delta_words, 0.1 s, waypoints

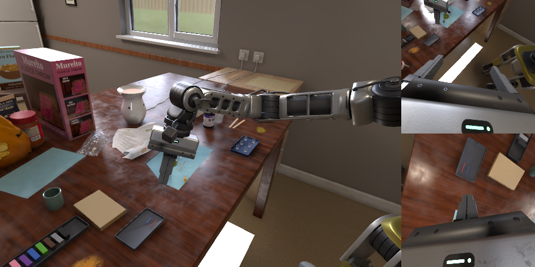R -70 374 455, -23 94 -26, -97 -25 -5, 0. L 162 197 110, -6 62 78, 99 12 -2, 110. Camera 447, 3 47 88, 100 -6 0

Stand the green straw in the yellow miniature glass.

R right 18 up 4 away 25 tipaway 14 ccw 10 tipleft 1 open 1
